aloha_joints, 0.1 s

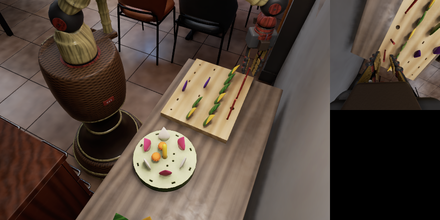R joints -37 38 18 58 0 65 77, 626 454 976, 0 0 -100, -64 -77 0, 29. Torso joints 198. Base. Camera 935 -266 1640, -46 39 -80, 66 75 -1
[-0.650, 0.665, 0.322, 1.014, 0.002, 1.134, 1.338, 0.22, 0.198, 0.000, 0.000, 0.000]

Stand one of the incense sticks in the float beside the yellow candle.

[-0.650, 0.668, 0.326, 1.016, 0.001, 1.124, 1.338, 0.22, 0.198, 0.000, 0.000, 0.000]
